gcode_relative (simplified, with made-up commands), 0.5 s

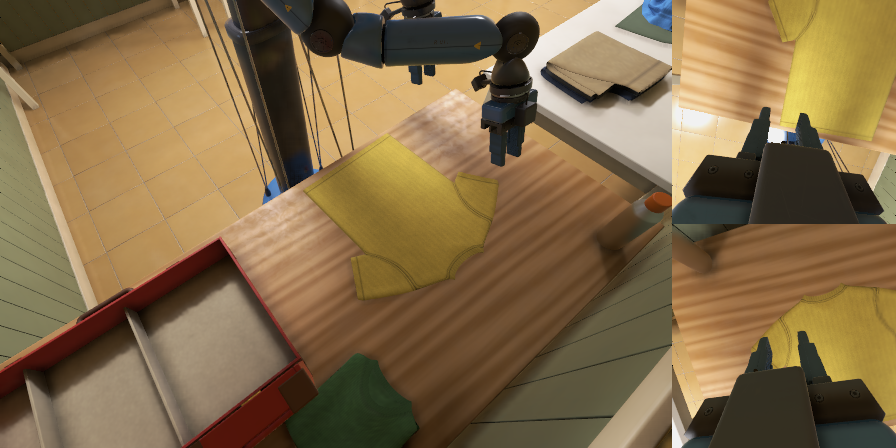R 596 129 1025, 38 -6 -92, -13 -99 1, 36. L 316 180 1044, 31 0 -95, 1 -100 0, 36. Base. Camera 755 -438 1574, -42 30 -86, 65 76 -5

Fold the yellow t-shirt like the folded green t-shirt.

T1 G91 G1 X-22.9 Y87.9 Z9.1 A0.2 B0.7 C6.4 S36.1
T2 G91 G1 X-48.0 Y-22.1 Z-4.9 A0.1 B-3.2 C-0.4 S35.7
